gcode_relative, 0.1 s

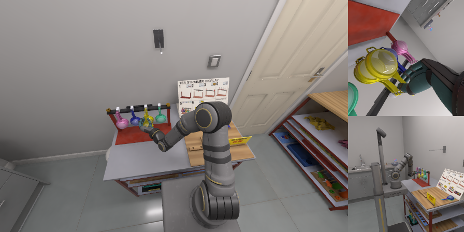R 504 253 1020, 100 -1 1, 1 100 0, 11, tips 13 27 104, 18 50 105, 4 51 105. Base. Head -8 47. Camera 18 148 1554, 67 -9 -73, -14 -99 0

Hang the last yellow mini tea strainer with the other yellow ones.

G91 G1 X6.5 Y0.2 Z-1.4 A-0.5 B-0.2 C0.0 S0.0
M100 (index) 0.4 1.0 1.0
